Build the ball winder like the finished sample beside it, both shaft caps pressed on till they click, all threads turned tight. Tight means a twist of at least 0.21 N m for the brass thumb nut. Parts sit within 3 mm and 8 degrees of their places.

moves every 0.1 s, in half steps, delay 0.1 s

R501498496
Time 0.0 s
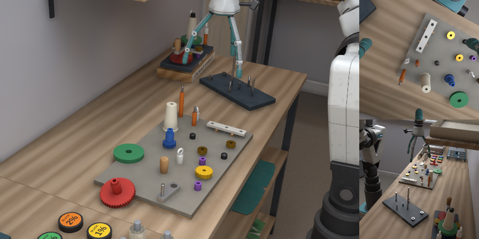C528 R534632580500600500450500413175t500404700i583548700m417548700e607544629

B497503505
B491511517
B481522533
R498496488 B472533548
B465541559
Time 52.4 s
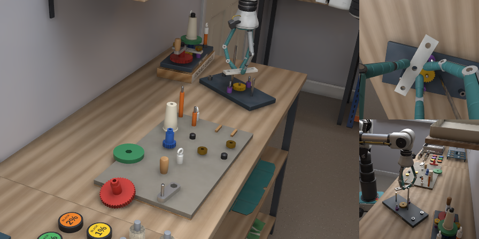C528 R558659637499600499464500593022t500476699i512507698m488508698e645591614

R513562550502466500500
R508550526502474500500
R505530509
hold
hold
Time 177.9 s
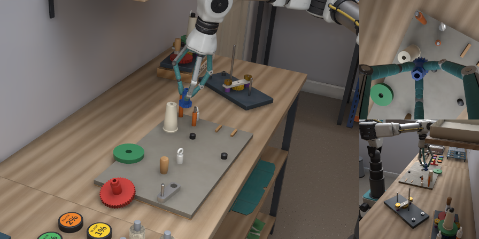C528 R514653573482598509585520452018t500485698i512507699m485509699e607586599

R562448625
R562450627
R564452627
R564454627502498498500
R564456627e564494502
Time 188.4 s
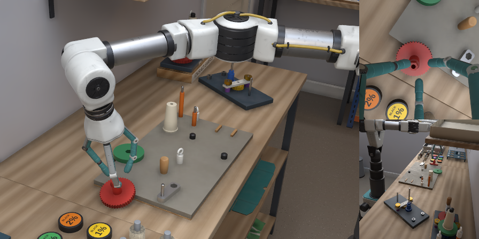C528 R471669488514595527593497463035t500476699i521512700m479512700e535592518

hold
hold
hold
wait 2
R504498501
hold
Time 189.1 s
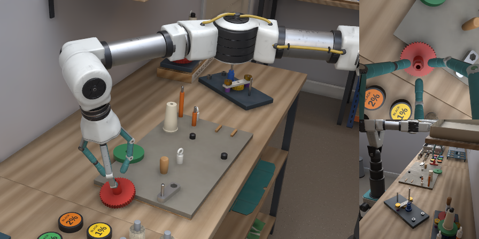C528 R470669488513595528593498463035t500476699i521512700m479512700e535592517

hold
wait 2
R502508500500498498500
R502520502498496498500
R503536507
R504546511498496500500t500502501i497498500m503499500
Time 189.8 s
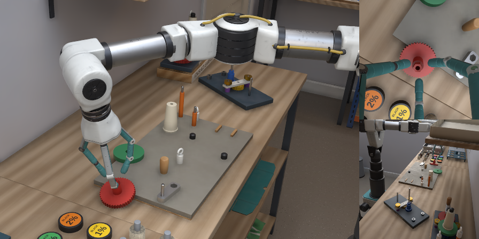C528 R470670488514595527593497464035t500476699i521512700m479512700e535593517

R508546511t500504501i495497500m505497500
R507538509t500505500i495497500
R505524505t500506500i495497500m504497500
Rt500503499i497499499m502499499
Rt500507498i492496497m508496497
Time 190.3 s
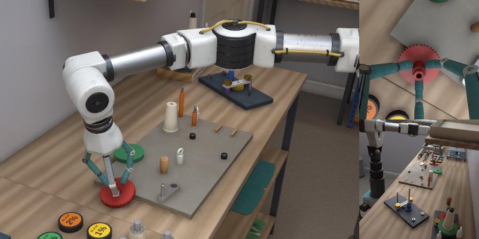C528 R471679490513595527594496466023t500482700i516509700m484509700e536597519

Rt500511496i487493495m513492495
Rt500512496i485491494m516491494
Rm515491495
R509488497
R521472495500498500500
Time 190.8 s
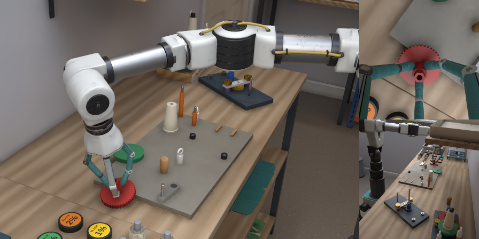C528 R471679491513595527594496466018t500485698i513507699m486508699e536597520

R542450500498496502500
R567432514496494501500
R585422537494492501500
R598422561494492501500
R601430578494490499500
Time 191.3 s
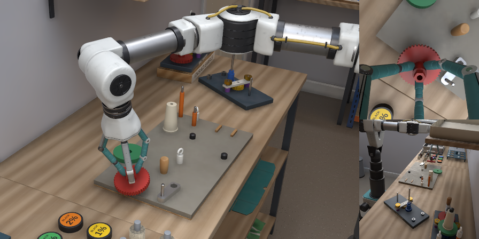C528 R481669493511596525595497469018t500485698i513507699m486508699e538592532

R601440592494490499500
R598448600494490499500
R597454606494492499500
R595458607494492499500
R590462611494490499500
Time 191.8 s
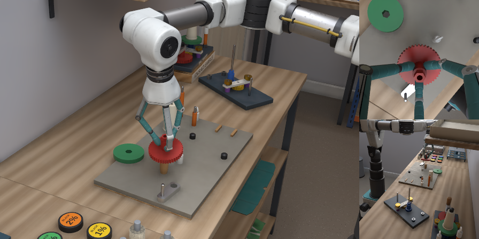C528 R501658512508597521597497476018t500485698i513507699m486508699e552585560

R590466611494490499500e611484612
R588470612494490499500
R588470614494490499500
R586472616494490501500
R585474618494490501500
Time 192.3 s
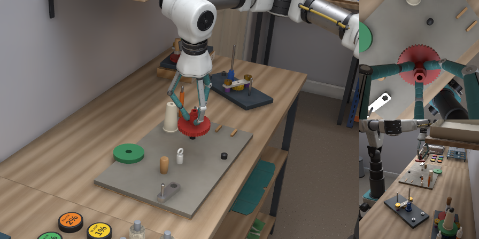C528 R518652535506598517599497483018t500485698i513507699m486508699e574582583

R583476618494490501500
R583478618496490499500
R583478620496490499500t500510497i485493494m515492494
R581480619496490499500e647506542
R581480621494490501500e649510533
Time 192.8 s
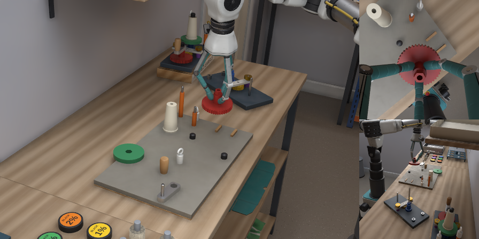C528 R535648560504599514600497490018t500485698i513507699m486508699e602584597

R581482621494490501500e642508522
R579484621494492501500
R578486623496492501500
R577488623496490501500
R576490625496490499500
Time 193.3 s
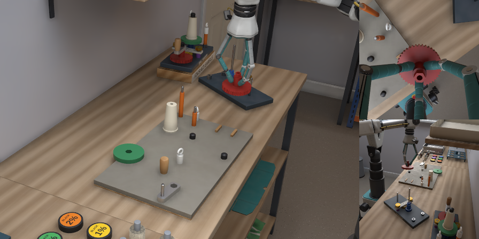C528 R549646582503600509600498496018t500485698i513507699m486508699e630585602

R574492626494490499500
R572496628494490501500
R567502630494490501500
R563510631496490501500
R557516632496490501500
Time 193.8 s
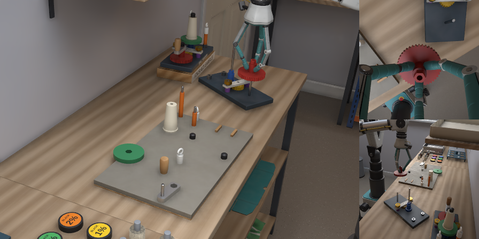C528 R565645610501600504600498504018t500485698i513507699m486508699e649589600

R545528630496490501500
R528544624496490501500
R511554603498492502500
R495554574498494502500
R489540545
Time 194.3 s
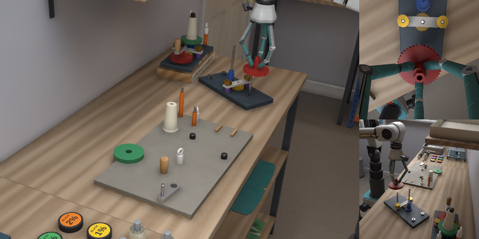C528 R571653635500600500599500511018t500485698i513508699m486508699e653591600

R491522521
R495508505502498500500
hold
hold
hold
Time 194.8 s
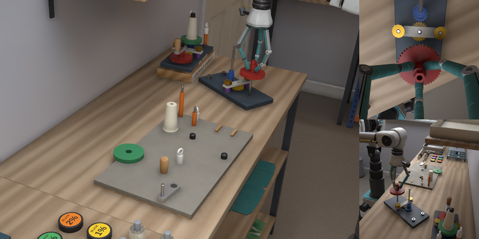C528 R570658639500600500599500512018t500485698i513507699m486508699e650592600

hold
hold
R501496496
R499494494
hold
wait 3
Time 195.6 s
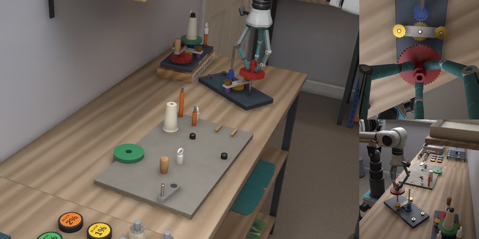C528 R569658639500600500599500512018t500485698i513507699m486508699e650592600

R501498496i485492495m516491494
R501502496498502498500
R501506494
R501508496
R501510496
R501508496
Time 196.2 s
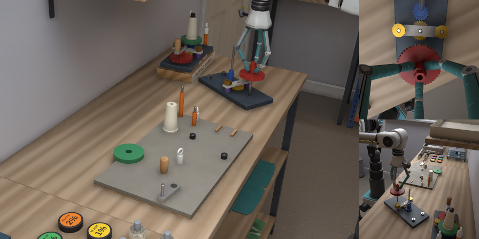C528 R569659638501600499599499511018t500485698i513507699m486508699e650592600

R501508496
R501508496
hold
R500502498
hold
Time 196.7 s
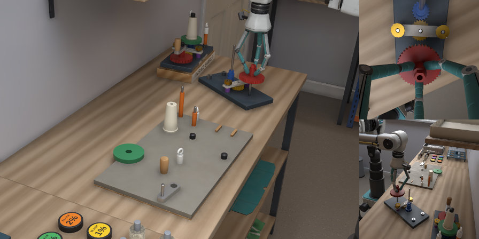C528 R569661638501600499599499511018t500485698i513507699m486508699e650593600

hold
hold
R501506496
R501518496
R501534496
R503546496e498506502
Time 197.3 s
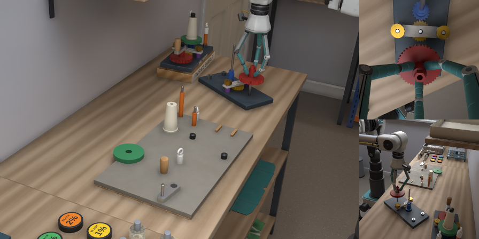C528 R569663638501600499599499511018t500485698i513507699m486508699e650593600

R501554496e496504501
R501554496
R501546496
R500536498
hold
